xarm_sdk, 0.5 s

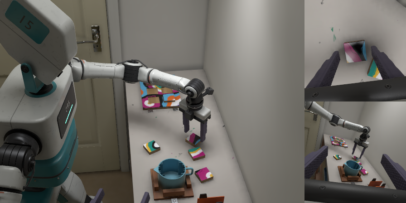R 372 -305 309, 21 97 -7, 96 -19 21, 128. L 593 251 44, 6 8 -99, 78 -62 -1, 76. Base. Camera 514 -994 1192, -6 78 -62, 100 7 -1
right.set_servo_cartesian([372.3, -305.2, 309.4, 108.8, -77.4, 149.4])
right.set_gripper_position(850)
left.set_servo_cartesian([592.9, 251.5, 44.1, -179.7, -5.9, 51.3])
left.set_gripper_position(503)
base.move(0.0, 0.0, 0.0)

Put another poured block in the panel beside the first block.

right.set_servo_cartesian([372.3, -305.1, 309.5, 108.6, -77.4, 149.5])
left.set_servo_cartesian([592.7, 250.1, 30.8, -179.8, -6.0, 51.4])
base.move(-0.1, 0.0, 0.0)
